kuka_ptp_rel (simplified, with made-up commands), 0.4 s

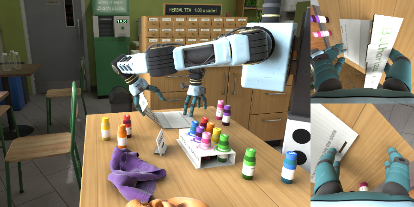R joints 84 36 -108 117 -104 76 5, 362 -101 18, -1 -5 -100, -20 -98 5, 112, tips 19 -66 131, 19 66 131, -19 66 131, -19 -66 131. L joints 79 33 -90 66 -62 93 74, 478 137 92, -45 -37 -81, 59 56 -58, 91, tips 19 54 131, 19 -53 131, -19 -53 131, -19 54 131. Torso joints 658. Base. Camera -74 1094 436, 47 -83 -29, -87 -49 0

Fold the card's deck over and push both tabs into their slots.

R: PTP_REL {A1 0.01, A2 0.02, A3 0.00, A4 0.07, A5 -0.02, A6 0.01, A7 0.05}
R: GRIP(111.5)
L: PTP_REL {A1 1.00, A2 6.14, A3 0.78, A4 15.79, A5 0.18, A6 -8.11, A7 16.32}
L: GRIP(89.9)
L: SET_thumb({thumb_x 0.0, thumb_y -0.4, thumb_z 1.1})
